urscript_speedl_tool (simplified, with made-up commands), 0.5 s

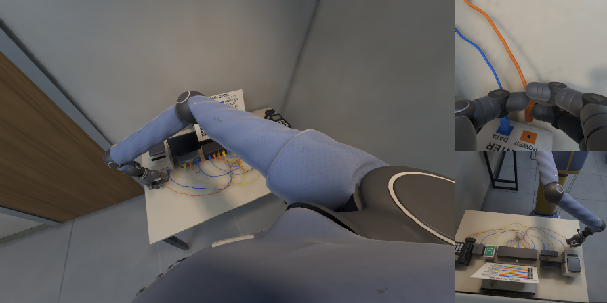R -415 891 433, 20 96 18, -88 25 -40, 0, tips 0 -13 159, 15 2 160, -15 11 161. Base. Camera 937, 0 79 61, 100 0 0

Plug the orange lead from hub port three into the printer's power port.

speedl(in_tool([-0.063, 0.009, 0.045, 0.03, 0.03, 0.13]), a=5)
rq_move(255)
set_thumb([0.000, 0.003, -0.002])
set_index([0.000, -0.002, -0.001])
set_middle([0.000, -0.003, -0.002])
set_base([0.000, 0.000, 0.000])
